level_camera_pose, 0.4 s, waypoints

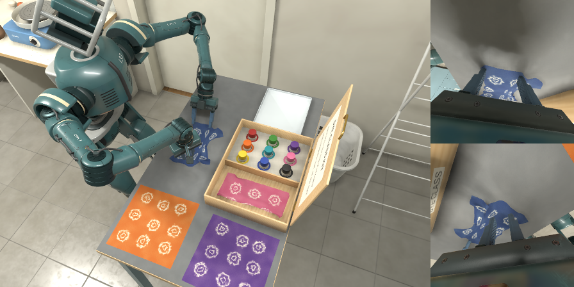R -156 1028 738, -2 98 20, -87 8 -48, 26. L -109 1075 939, -16 87 -47, 95 0 -32, 67. Base. Camera 1091, -4 79 61, 100 5 0
R461757435498598520413508452026 L473769485484587453595500468067 B500500500

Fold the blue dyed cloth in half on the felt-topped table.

R466758435497599514429507430026 L473771486484588455595501468068
